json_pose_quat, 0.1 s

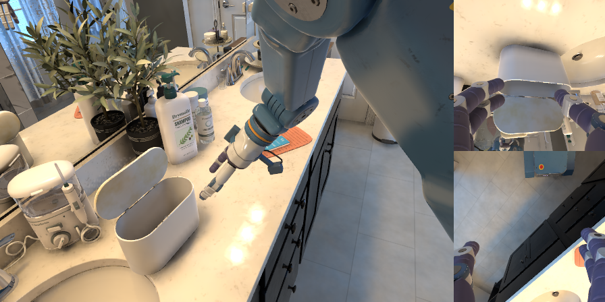R 545 -226 1238, 0 0 -100, 0 100 0, 126, tips 0 -75 146, 12 74 147, -12 74 147. L 483 433 1086, 29 56 -78, -81 57 11, 64, tips 0 41 145, 12 -40 146, -12 -40 147. Camera 19 533 1493, 78 -23 -58, -33 -94 -7
{"right": {"position": [0.545, -0.226, 1.238], "rotation": [0.001, 0.000, -1.000, 0.000], "gripper": 0.126, "thumb": [0.000, -0.075, 0.146], "index": [0.012, 0.074, 0.147], "middle": [-0.012, 0.074, 0.147]}, "left": {"position": [0.483, 0.433, 1.086], "rotation": [0.266, -0.418, 0.846, 0.197], "gripper": 0.064, "thumb": [0.000, 0.041, 0.145], "index": [0.012, -0.040, 0.146], "middle": [-0.012, -0.040, 0.147]}}

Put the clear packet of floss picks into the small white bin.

{"left": {"position": [0.482, 0.427, 1.085], "rotation": [0.257, -0.416, 0.851, 0.193], "index": [0.012, -0.041, 0.146]}}
